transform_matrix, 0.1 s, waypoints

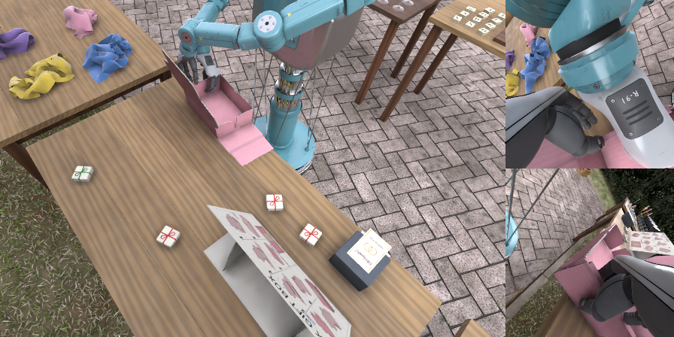R 402 -121 815, 29 -7 -95, 5 100 -6, 4, tips 15 38 122, 21 58 126, 4 57 125. L 453 -143 864, 3 36 -93, -17 92 35, 22, tips 15 -27 124, 21 -64 126, 4 -65 125. Base. Camera 920 717 1669, -39 -39 -83, -75 65 4
right matrix: -0.955 0.046 0.291 0.402 0.026 0.997 -0.073 -0.121 -0.294 -0.063 -0.954 0.815; gripper: 0.004; thumb: 0.015 0.038 0.122; index: 0.021 0.058 0.126; middle: 0.004 0.057 0.125
left matrix: -0.985 -0.168 0.031 0.453 -0.145 0.921 0.362 -0.143 -0.089 0.352 -0.932 0.864; gripper: 0.022; thumb: 0.015 -0.027 0.124; index: 0.021 -0.064 0.126; middle: 0.004 -0.065 0.125
base: 0.000 0.000 0.000

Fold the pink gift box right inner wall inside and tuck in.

right matrix: -0.957 0.044 0.287 0.402 0.025 0.997 -0.071 -0.120 -0.290 -0.061 -0.955 0.813; gripper: 0.000; thumb: 0.017 0.051 0.117; index: 0.020 0.047 0.122; middle: 0.004 0.051 0.122
left matrix: -0.985 -0.170 0.020 0.454 -0.152 0.922 0.356 -0.138 -0.079 0.348 -0.934 0.853; gripper: 0.020; thumb: 0.015 -0.030 0.124; middle: 0.004 -0.066 0.125
